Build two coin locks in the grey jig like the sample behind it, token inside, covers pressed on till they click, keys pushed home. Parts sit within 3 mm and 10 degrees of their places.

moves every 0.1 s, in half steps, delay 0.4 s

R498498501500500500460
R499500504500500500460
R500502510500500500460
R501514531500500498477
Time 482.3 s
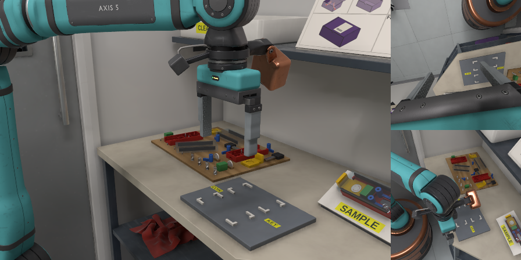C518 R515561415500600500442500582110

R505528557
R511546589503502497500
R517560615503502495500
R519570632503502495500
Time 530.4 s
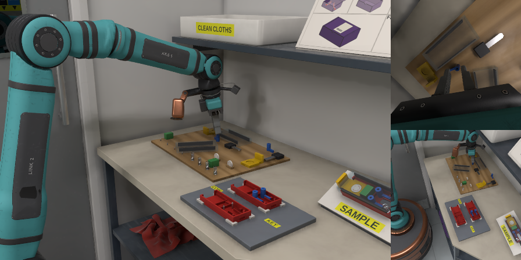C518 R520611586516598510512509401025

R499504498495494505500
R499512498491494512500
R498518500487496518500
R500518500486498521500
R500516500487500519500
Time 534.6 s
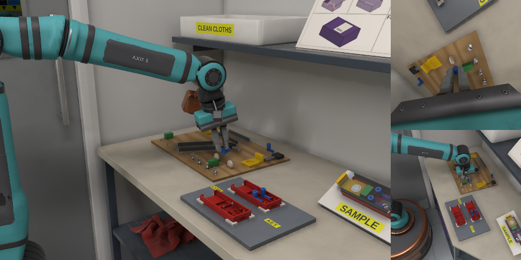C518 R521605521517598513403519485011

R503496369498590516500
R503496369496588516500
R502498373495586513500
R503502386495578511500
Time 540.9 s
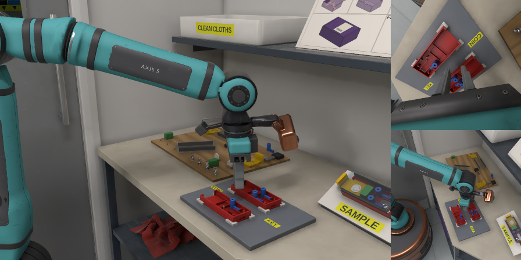C518 R529608480506600504512495599024

R543496620525586498500
R543496618525586498500
R543496618527586498500
R543496618529584499500
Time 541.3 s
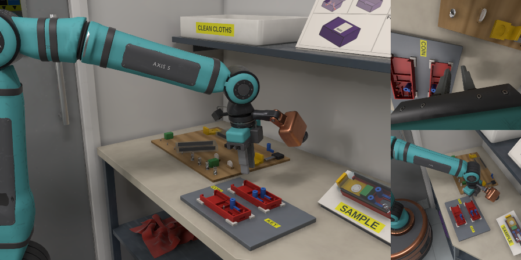C518 R538608501515598509562483577024

R543494618531584501500
R543496618533584502500
R543498618534582504500
R541500617536582505500
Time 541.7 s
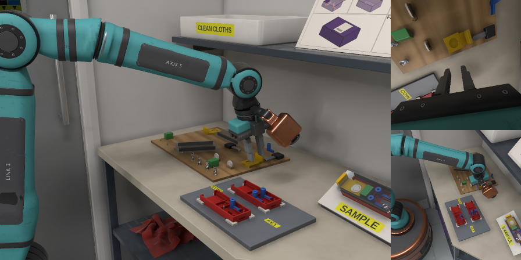C518 R546608523523596514592474530024

R539502609536574505500
R534506595532566504500
R526508570526548504500
R514506543516530502500
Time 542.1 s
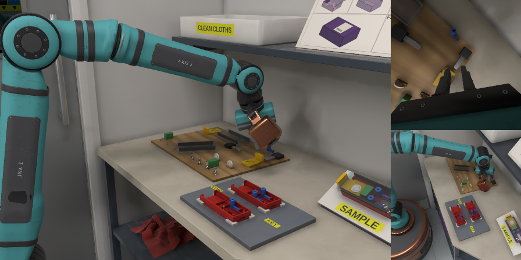C518 R554608545530593520594475475024

R507502520508514502500
hold
hold
hold
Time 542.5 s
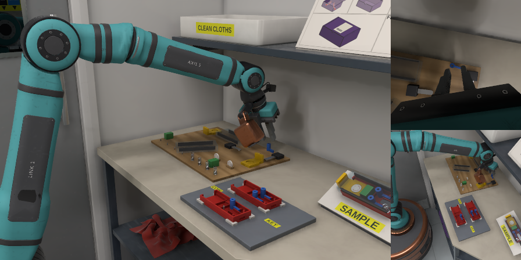C518 R561610561536590524577486438024

hold
hold
hold
R499498498
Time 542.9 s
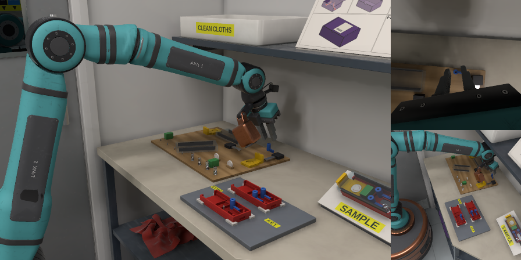C518 R561610562536590524575487435024

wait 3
R496500499500496502500
R494504499499490506500
R496512499500488516500
R496518499503490523500
R500520500503494523500
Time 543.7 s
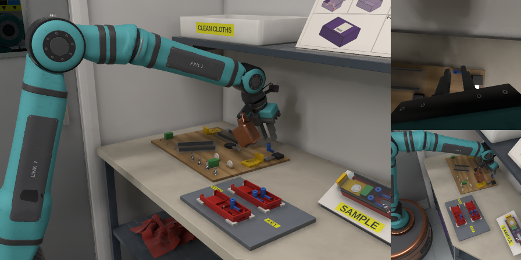C518 R561610562536590524575487435024

R498516500502498515500
R498508500
R496504499
R498500500
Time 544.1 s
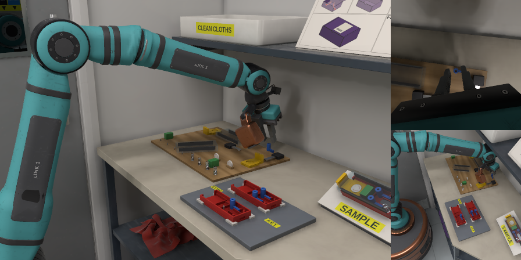C518 R561613562525593526580496440024

R498500500500500500483
hold
hold
hold
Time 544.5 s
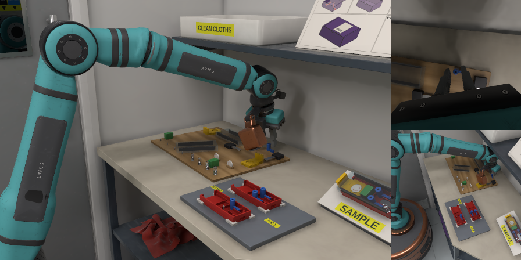C518 R561615562521594527580500440024

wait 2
R498488500502500499500
R498476500507500498500
R497458495518498494500
R494446490525498490500
R488452474523498489500
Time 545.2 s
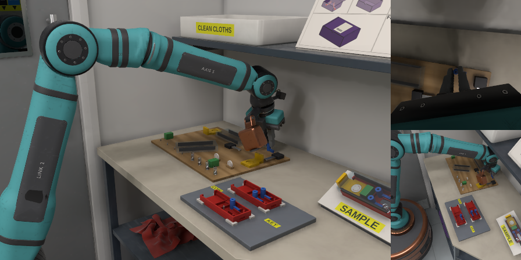C518 R561615562521594527580500440011

R478466455516498494500
R467482426505496497500
R455486396498494500500
R446486376494494501500
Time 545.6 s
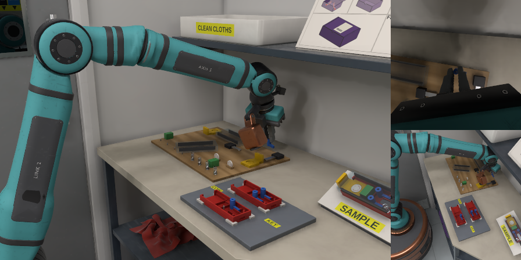C518 R561608561524589538580503441011

R442488366493494502500
R441490362491494502500
R440492360491494502500
R438496359491494504500
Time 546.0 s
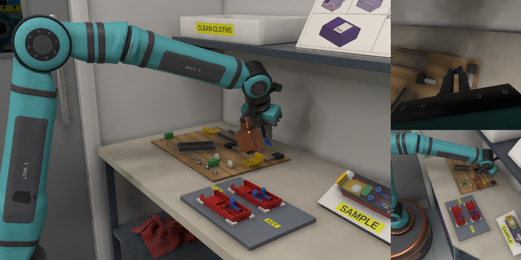C518 R554605547525587542582504443011

R438498359491494504500
R440500360491492502500
R440500360491492502500
R440500360491494502500
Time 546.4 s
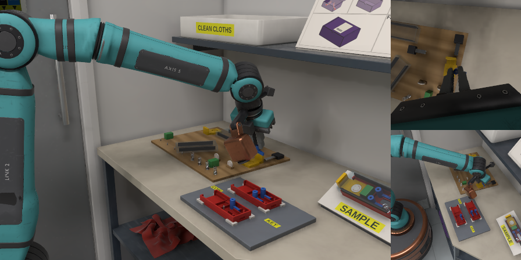C518 R544603522523589539584502446011

R440500360491494504500
R440500360491494504500
R441500364491494502500
R446502377491494502500
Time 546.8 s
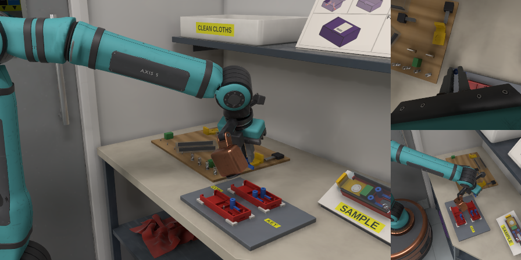C518 R533603496520591536587501450011

R455504398493494502500
R470506431
R483504461
R492502484
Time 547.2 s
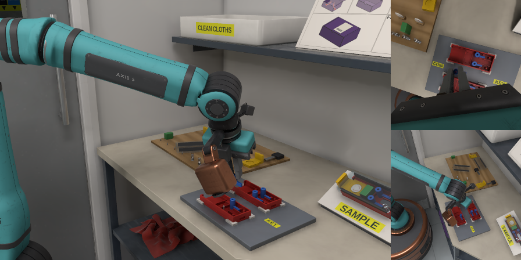C518 R523604472517593533589500454011

hold
R498498500498500500500
R498498500
hold
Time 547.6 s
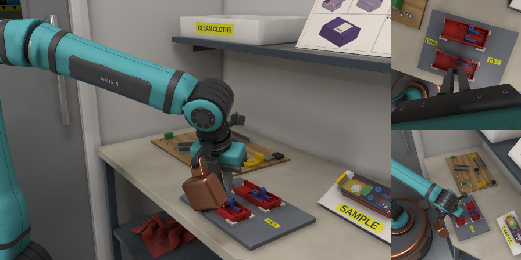C518 R518605460515594532590500456011

hold
R496502499
R496506499
R496510499
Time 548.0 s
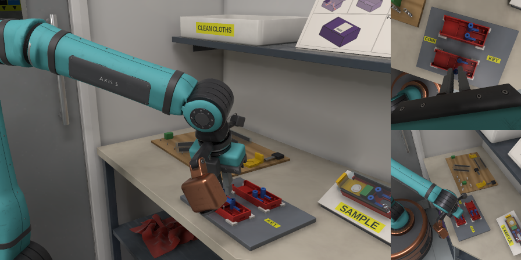C518 R517605459515594531590500456011

R498510500
R498510500
R498508501
R498508501
R498510501
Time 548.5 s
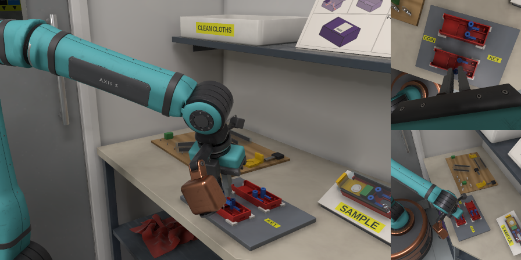C518 R517607459515594531590500456011

R498510500
R498510500
R498510500
R498510501
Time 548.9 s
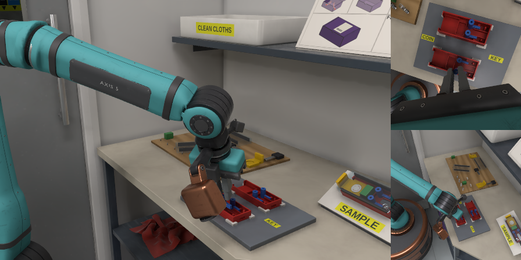C518 R517609459515594531590500456011

R498510501
R498496500
R498496500
hold
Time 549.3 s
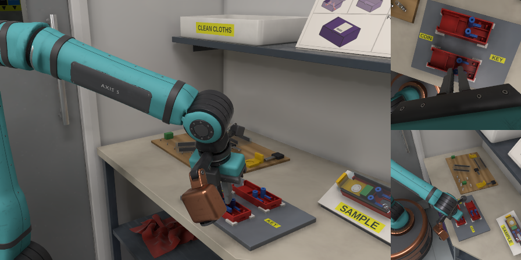C518 R517611459515594531590500456011

hold
hold
hold
hold
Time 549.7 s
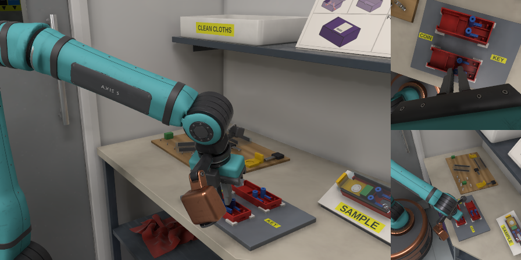C518 R517611459515594531590500456011

R498500500
R498502500
R498506500
R498508500
R498498500
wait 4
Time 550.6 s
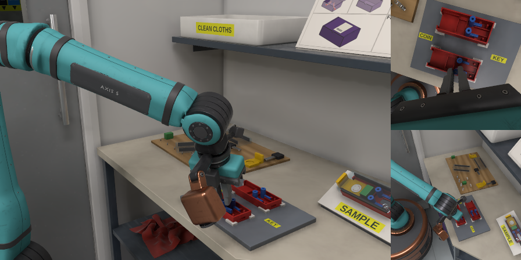C518 R517611459516594531590500456011

hold
R498498500500500500510
R498498500500500500508
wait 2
R498496501498500500500
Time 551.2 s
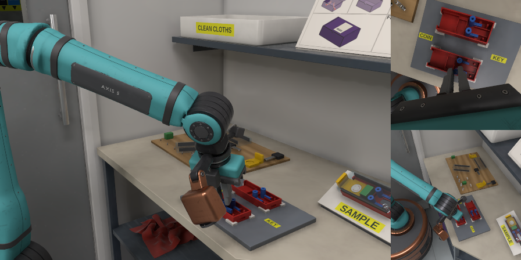C518 R517611459515594531590500456011

R498496501496500501500
R498494500491500504500
R496492499484500508500
R496490499477500511500
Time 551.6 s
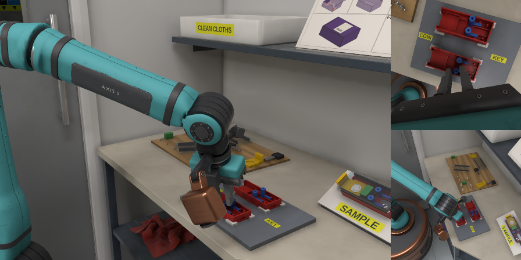C518 R517611459515594531590500456019

R496490499472500514500
R498490500469500515500
R498490500469500515500
R498492500474500512500
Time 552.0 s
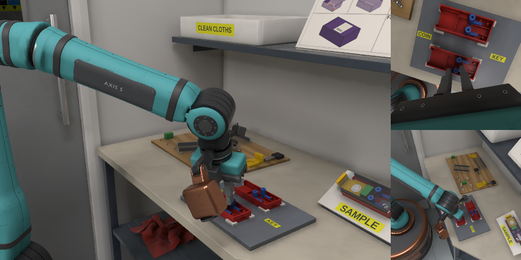C518 R517611459511597522590500456019

R498492500484500508500
R496494499491500504500
hold
hold
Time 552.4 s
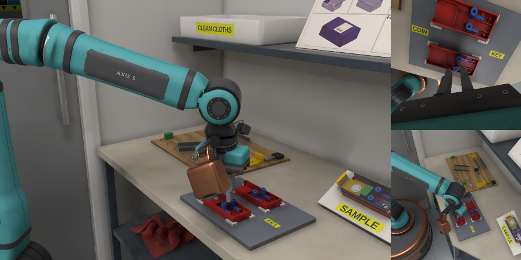C518 R517609459502600504590500456019

R498498501
hold
hold
hold
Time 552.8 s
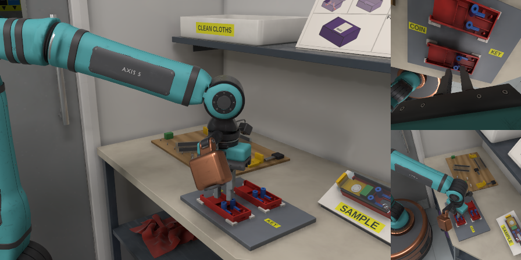C518 R517609459500600500590500456019

R498502500
R498508500
R498510500
R498510500
R498510500
R498512500
R498512501
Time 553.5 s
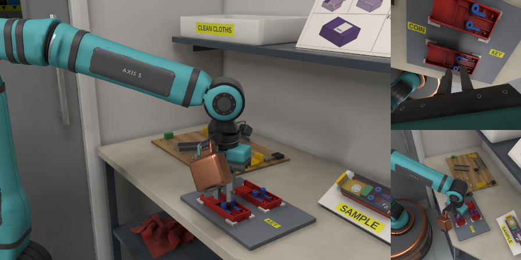C518 R517610459500600500590500456019

R498510501
hold
hold
R498498500
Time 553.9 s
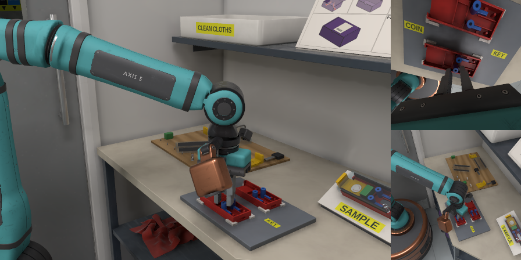C518 R517613459500600500590500456019

R498498500500500500489
hold
hold
hold
hold
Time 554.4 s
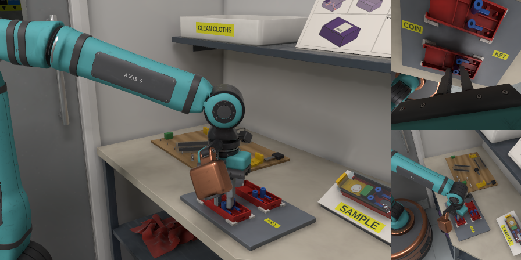C518 R517614459500600500590500456019

R498498501500500500496
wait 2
R498498500
hold
R498498500500494500500
R498498500500490500500
R498498500500486500500
R498498500500486500500
R498498500500486500500
